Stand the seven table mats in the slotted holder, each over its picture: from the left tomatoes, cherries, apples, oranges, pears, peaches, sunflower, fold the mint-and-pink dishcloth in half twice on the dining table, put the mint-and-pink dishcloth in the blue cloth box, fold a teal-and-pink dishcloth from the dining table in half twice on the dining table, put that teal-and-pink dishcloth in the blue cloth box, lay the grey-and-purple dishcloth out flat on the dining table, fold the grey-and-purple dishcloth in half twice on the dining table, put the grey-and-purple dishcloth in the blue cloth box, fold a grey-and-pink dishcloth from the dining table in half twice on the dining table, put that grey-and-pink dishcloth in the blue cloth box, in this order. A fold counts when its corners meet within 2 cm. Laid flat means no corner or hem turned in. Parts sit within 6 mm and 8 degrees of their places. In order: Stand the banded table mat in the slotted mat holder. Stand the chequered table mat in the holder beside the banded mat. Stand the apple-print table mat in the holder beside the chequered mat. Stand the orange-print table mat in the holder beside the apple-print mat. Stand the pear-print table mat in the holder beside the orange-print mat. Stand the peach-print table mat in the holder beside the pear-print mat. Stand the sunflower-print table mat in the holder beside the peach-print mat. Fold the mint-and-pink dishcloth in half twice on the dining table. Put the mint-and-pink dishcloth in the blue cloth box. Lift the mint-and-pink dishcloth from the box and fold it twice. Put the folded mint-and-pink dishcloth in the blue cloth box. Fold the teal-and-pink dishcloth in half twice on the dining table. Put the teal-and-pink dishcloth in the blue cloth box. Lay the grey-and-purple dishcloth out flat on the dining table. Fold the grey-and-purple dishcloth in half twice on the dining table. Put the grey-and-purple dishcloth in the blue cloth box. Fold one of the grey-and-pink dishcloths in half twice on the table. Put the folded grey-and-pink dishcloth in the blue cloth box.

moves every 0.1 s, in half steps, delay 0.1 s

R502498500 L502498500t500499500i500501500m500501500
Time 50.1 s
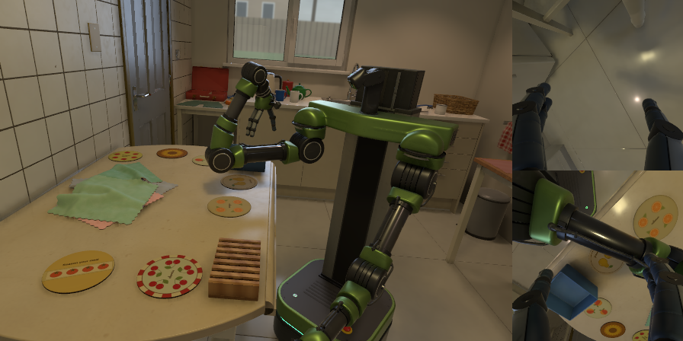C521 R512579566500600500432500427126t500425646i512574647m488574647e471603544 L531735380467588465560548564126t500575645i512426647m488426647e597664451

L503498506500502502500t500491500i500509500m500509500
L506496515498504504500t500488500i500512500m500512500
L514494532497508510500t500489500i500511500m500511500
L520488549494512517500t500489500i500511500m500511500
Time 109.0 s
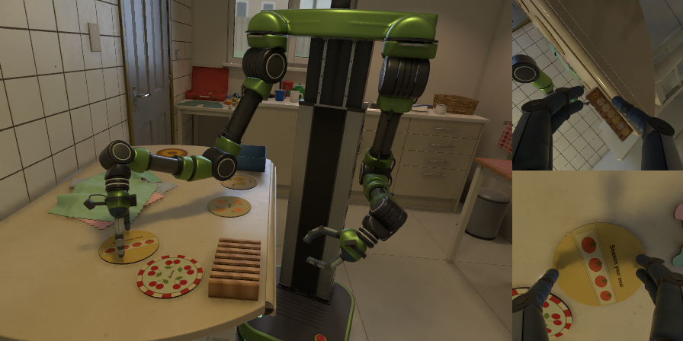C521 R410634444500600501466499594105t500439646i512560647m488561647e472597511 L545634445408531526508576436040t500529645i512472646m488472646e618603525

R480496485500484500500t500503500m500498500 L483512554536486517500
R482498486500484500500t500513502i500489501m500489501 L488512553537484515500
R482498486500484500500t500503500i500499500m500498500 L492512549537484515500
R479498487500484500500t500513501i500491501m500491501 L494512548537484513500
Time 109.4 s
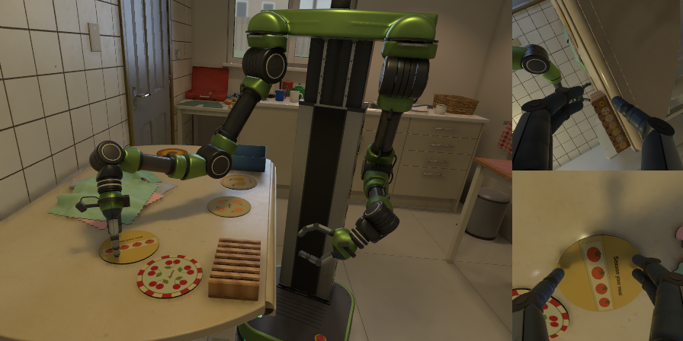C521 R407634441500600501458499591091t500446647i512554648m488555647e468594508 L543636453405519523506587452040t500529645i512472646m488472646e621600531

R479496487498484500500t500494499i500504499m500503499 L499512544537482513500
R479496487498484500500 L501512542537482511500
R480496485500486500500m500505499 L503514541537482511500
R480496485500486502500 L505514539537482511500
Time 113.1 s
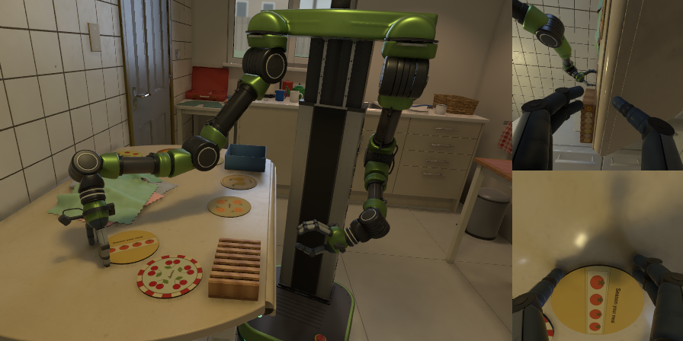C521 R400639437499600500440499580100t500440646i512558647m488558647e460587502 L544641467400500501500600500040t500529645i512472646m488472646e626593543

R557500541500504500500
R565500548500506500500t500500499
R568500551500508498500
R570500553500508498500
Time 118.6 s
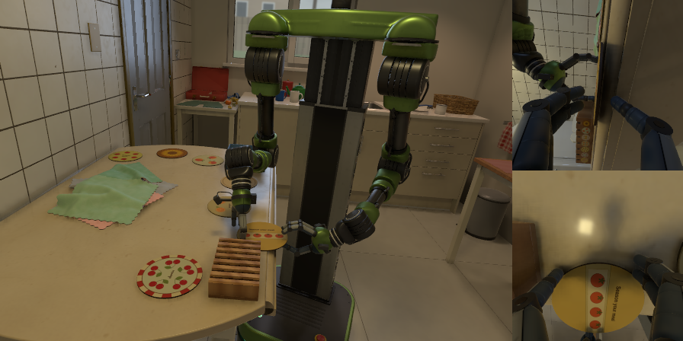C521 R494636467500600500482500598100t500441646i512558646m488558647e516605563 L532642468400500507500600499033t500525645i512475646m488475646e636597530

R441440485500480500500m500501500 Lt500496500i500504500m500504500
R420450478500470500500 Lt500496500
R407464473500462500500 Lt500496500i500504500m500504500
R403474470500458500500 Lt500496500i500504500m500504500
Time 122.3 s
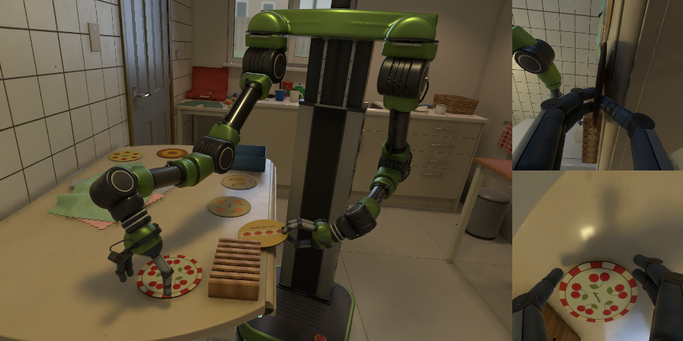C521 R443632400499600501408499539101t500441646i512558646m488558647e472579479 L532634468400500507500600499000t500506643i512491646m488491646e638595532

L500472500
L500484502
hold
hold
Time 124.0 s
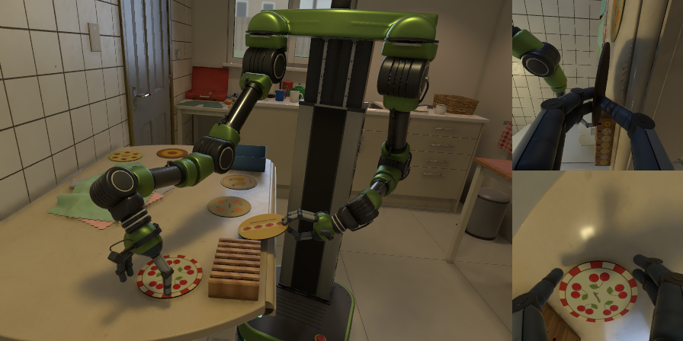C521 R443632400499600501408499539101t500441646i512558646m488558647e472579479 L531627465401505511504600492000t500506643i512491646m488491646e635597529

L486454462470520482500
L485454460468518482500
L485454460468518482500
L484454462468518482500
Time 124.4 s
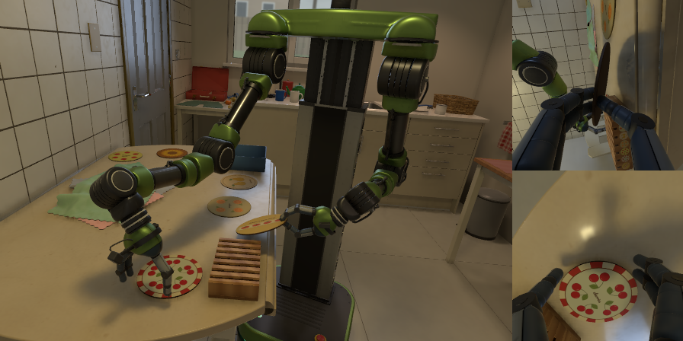C521 R443632400499600501408499539101t500441646i512558646m488558647e472579480 L528620458404518520512595473000t500506643i512491646m488491646e629602521

L484452462468520482500
L483454462468520482500
L481454459470520482500
L481456457470518482500
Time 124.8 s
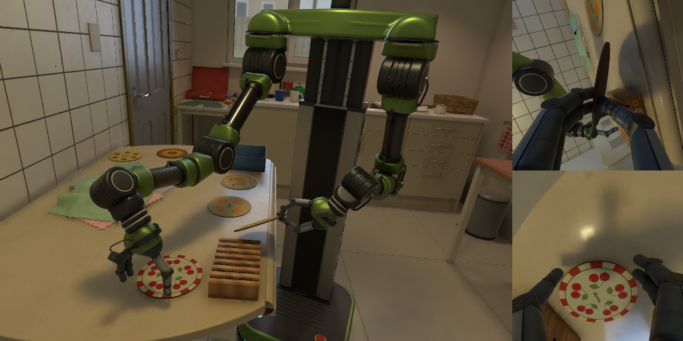C521 R443632400499600501408499539101t500441646i512558646m488558647e472579480 L525613452409532526518587454000t500506643i512491646m488491646e622606510

L481458457468518482500
L481460457468518482500t500476486m500525485
L479462455468520482500
L477462455468520482500
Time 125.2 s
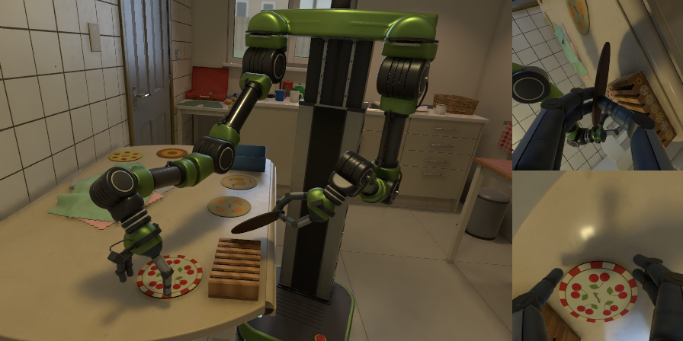C521 R443632400499600501408499539101t500441646i512558646m488558647e472579480 L522606444416547528521574436000t500506644i512491646m488491646e612608497

L476464453468520482500
L476466453468518482500
L476466451468518482500
L474468450468518482500
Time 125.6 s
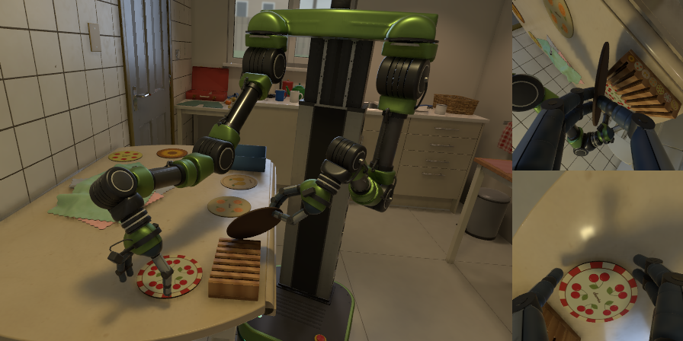C521 R443632399499600501408499539101t500441646i512558646m488558647e472579480 L518601436425561527519559421000t500506644i512491646m488492646e601608485

L474470448468518482500
L472472448468518482500
L472474448468518482500
L470474446468520482500
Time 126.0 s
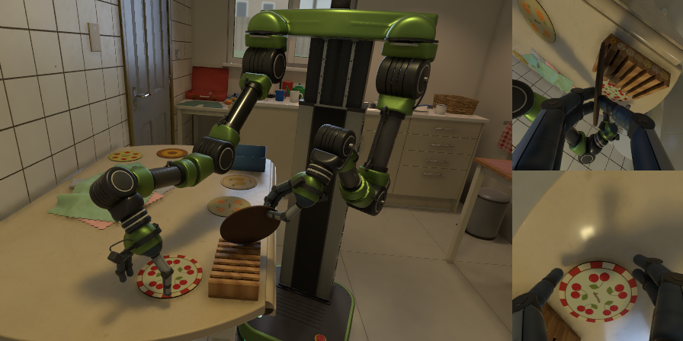C521 R443632400499600501408499539101t500441646i512558646m488558647e472579480 L513596427436573522515541410000t500506644i512491646m488492645e591605475

L470476446468520484500
L470476446468518484500
L472476446468518484500
L472474448468518482500
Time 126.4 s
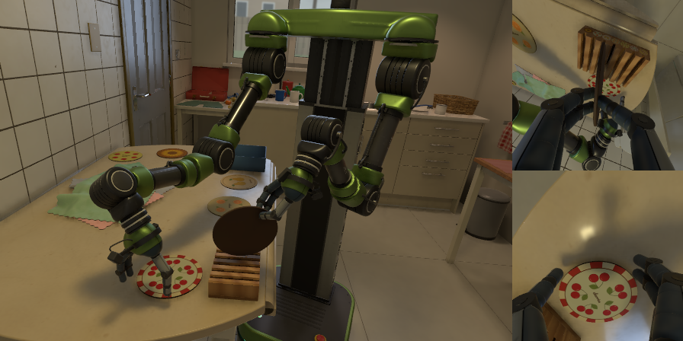C521 R443632400499600501408499539101t500441646i512558646m488558647e472579480 L508593417446583514507522403000t500506644i512491646m488492645e582601468

L474476450470516484500
L477480457474514485500
L484484468481512490500
L491488479487508494500
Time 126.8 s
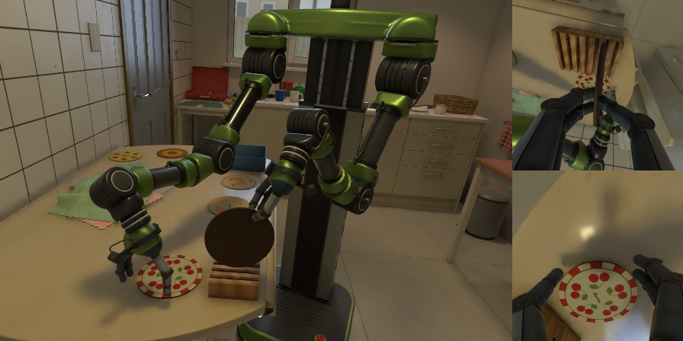C521 R442632400499600501408499539101t500441646i512558646m488558647e472579480 L503589408456590504498504400000t500506644i512491646m488492645e576597464

L495494489492504497500
Lt500476486i500525486
hold
hold
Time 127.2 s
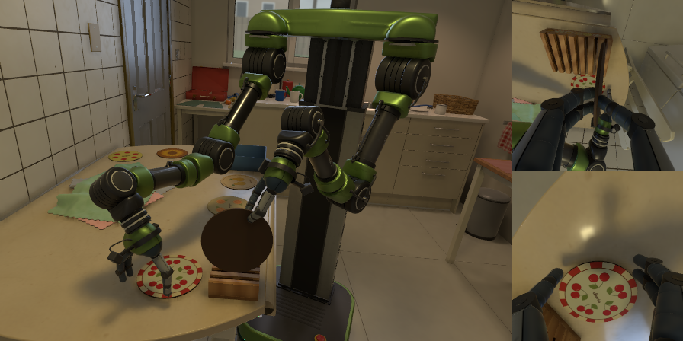C521 R443632400499600501408499539101t500441646i512558646m488558647e472579480 L502588406458591502496500400000t500507644i512491646m488492645e575597464

L502500498502502500500
L502502496
L503506492506506501500
L501510490508508501500
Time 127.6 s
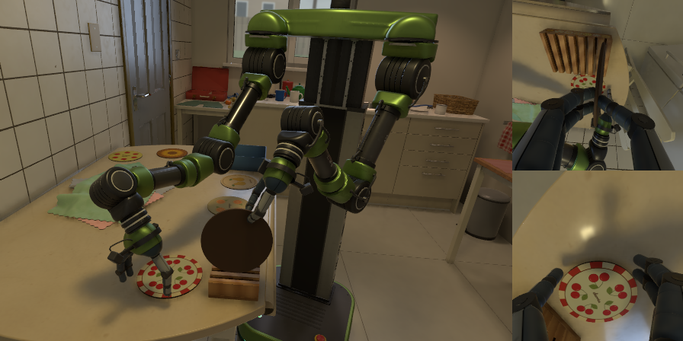C521 R442632400499600501408499539101t500441646i512558646m488558647e472579480 L502589406458591503495501400000t500507644i512491646m488492645e575596463

L501512488510508501500
L501512488508508501500
L501508490508506501500
L501506492506506501500
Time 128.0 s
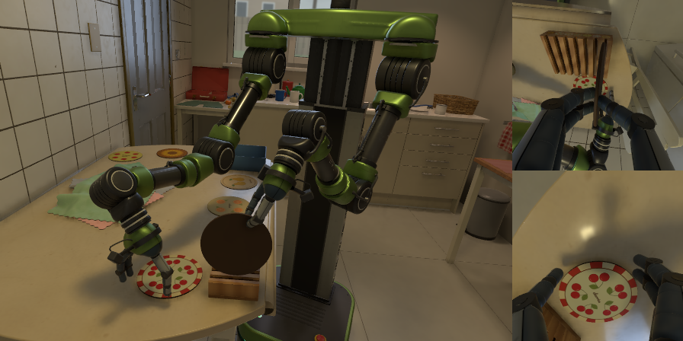C521 R442632400499600501408499539101t500441646i512558646m488558647e472579480 L502591403458590510490507401000t500507644i512491646m488492645e575596461

hold
hold
hold
hold
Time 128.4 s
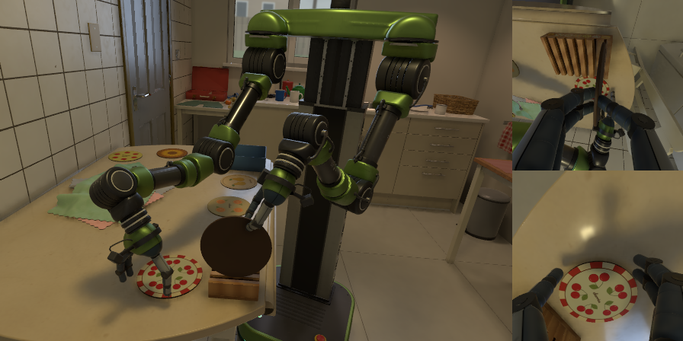C521 R443632400499600501408499539101t500441646i512558646m488558647e472579480 L502592403458590513488509401000t500507644i512491646m488492645e575595460

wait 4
L504500502
L504504502
L504508502
L502512502
L502516500500498500500
L502518500
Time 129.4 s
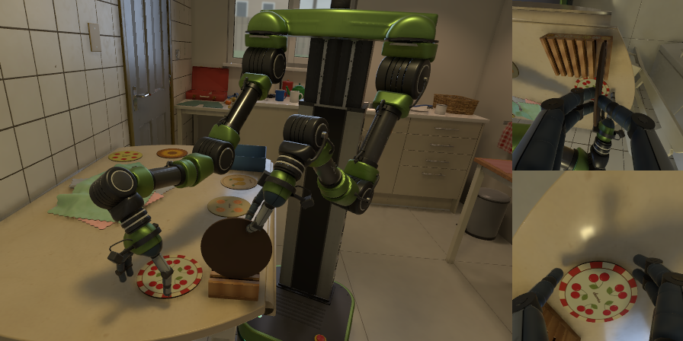C521 R443632400499600501408499539101t500441646i512558646m488558647e472579480 L502593403458590513488509401000t500507644i512491646m488492645e576596461

L502518500502500500500
L502518500
L502520498504500498500
L502520496
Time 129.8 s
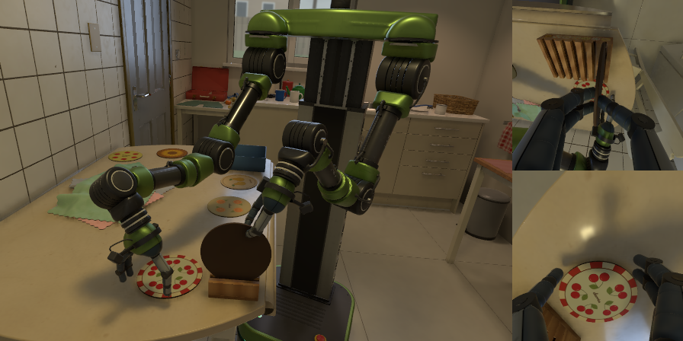C521 R443632400499600501408499539101t500441646i512558646m488558647e472579480 L502597403458590514489510401000t500507644i512491646m488492645e577597461

L502520496
L502520498502500500500
L502516498
L502512500502500500500t500477487i500525485m500525485
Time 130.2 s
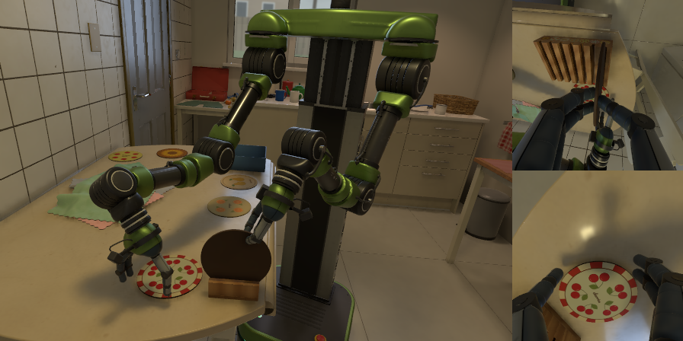C521 R442632400499600501408499539101t500441646i512558646m488558647e472579480 L502601402459590515489512401000t500506644i512491646m488492645e578597462

L502508500502500500500
hold
L502508500
hold
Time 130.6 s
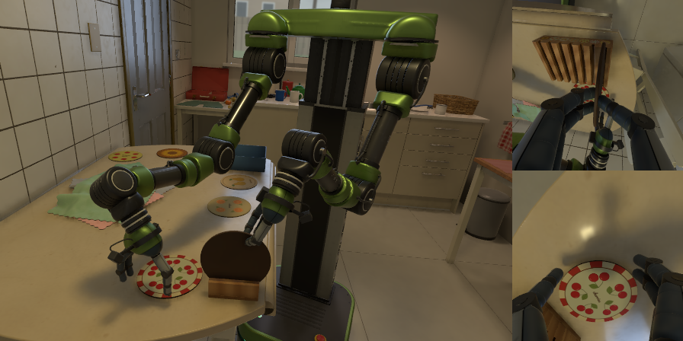C521 R443632400499600501408499539101t500441646i512558646m488558647e472579480 L502601402458589516489512401000t500507644i512492646m488492645e578597461

hold
L504504502t500482491i500519490m500519490
L504500502t500494497i500507497m500507497
Lt500501500i500499500m500499500
L502500502t500502500i500498500m500498500
Lt500503500i500497500m500497500
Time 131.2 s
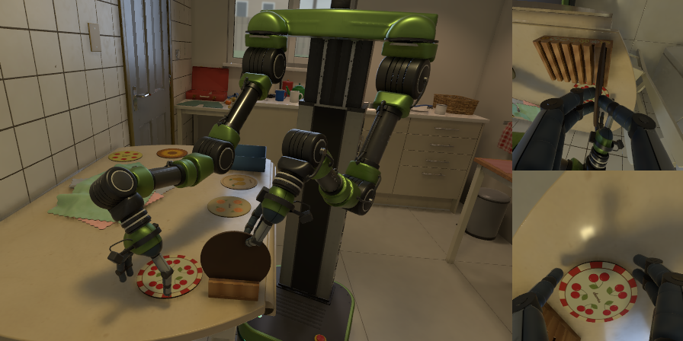C521 R442632399499600501408499539101t500441646i512558646m488558647e472579480 L502601401458589516489513401002t500509644i512489646m488490646e578597461

L502498502t500504500i500496500m500496500
Lt500515500i500488500m500487500
Lt500518501i500485501m500484501
hold
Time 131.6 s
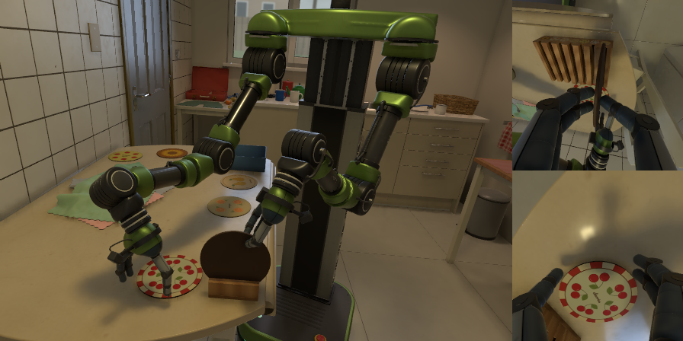C521 R443632400499600501408499539101t500441646i512558646m488558647e472579480 L502601402458590516489513401024t500521645i512480646m488480646e578597461

hold
Li500497500
Li500498500
R502500502 L502494502
R502504502 L504488502
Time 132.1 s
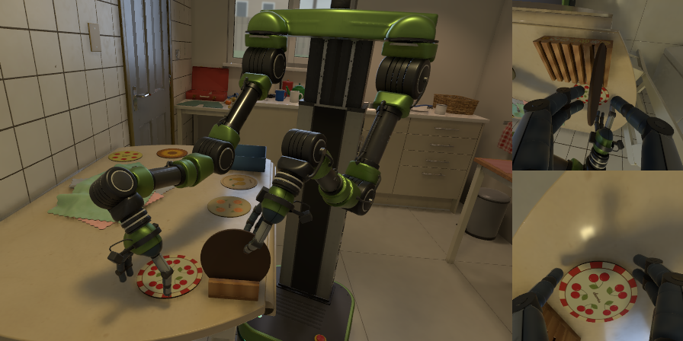C521 R443632400499600501408499539101t500441646i512558646m488558647e472579480 L502601402458590516489513401038t500528645i512473647m488473647e578597461

R503510504 L506474501
R503516504498500500500 L510464501
R503522504 L517454510504498502500
R503522504 L525456523509494505500
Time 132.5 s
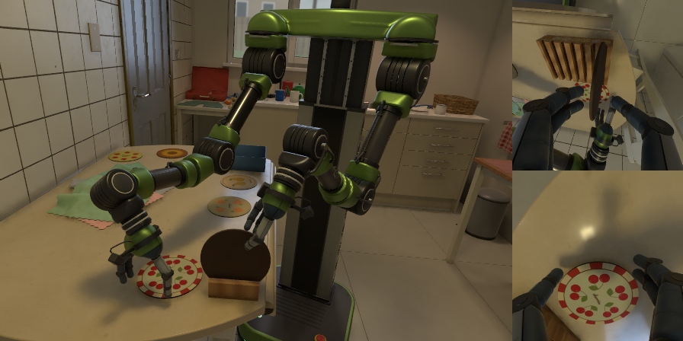C521 R443635400500600500408500539101t500441646i512558646m488558647e473580480 L503595402458589516489513401039t500528645i512472647m488473647e577596460

R503520504 L535470543517488508500
R503514506 L543490558525482513500
R503510506 L548508570530480516500
R503506506 L549514575532478516500
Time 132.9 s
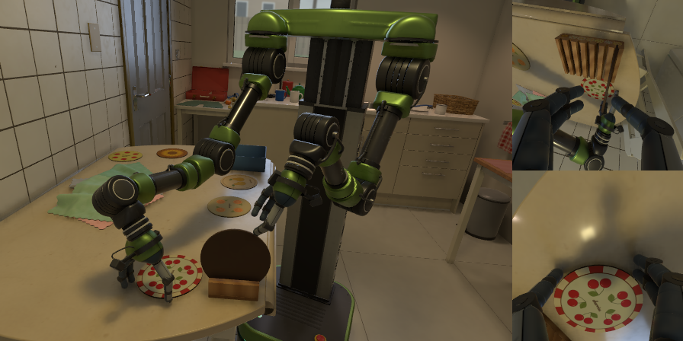C521 R443638400500600500408500539101t500441646i512558646m488558647e473581481 L509592409452585521496522403039t500528645i512472647m488473647e581599463

R505504513 L547518576532478516500
R507502525500502500500 L545518574532478516500
R505502541500504500500 L544522572532480516500
R503502555500508500500 L542524570532480516500
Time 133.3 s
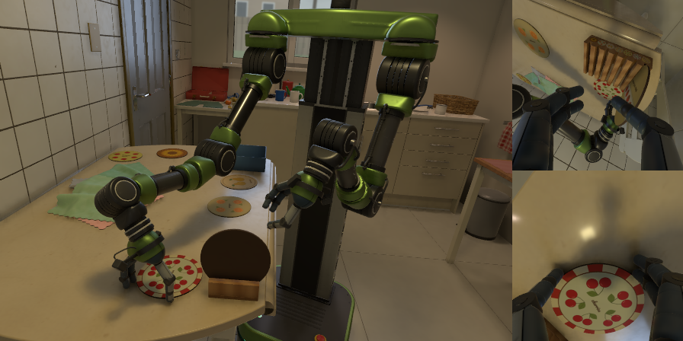C521 R443639403499600500408500539101t500441646i512558646m488559647e474584484 L516595422440575529505540409039t500528645i512472647m488473647e592604472

R501502561500510500500 L538528567532480516500
R500500564500510500500 L534532565532478516500
R500502564500512498500m500499499 L531536562532478516500
R500502564500512498500 L529540558532478516500
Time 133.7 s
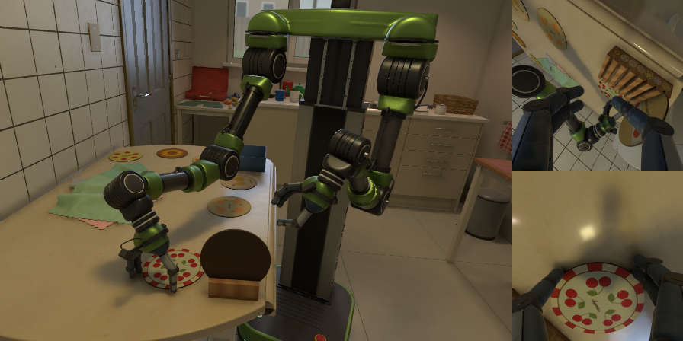C521 R444639413499600500410499544101t500441646i512558646m488559647e477591493 L522600433430562534512558419039t500528645i512472647m488473647e603608484

R500502564500512498500 L527542558530478516500
R500500564500510500500 L524544553530478516500
R500502564500512500500 L522548553530478516500
R500502564502512500500 L520550551532478518500
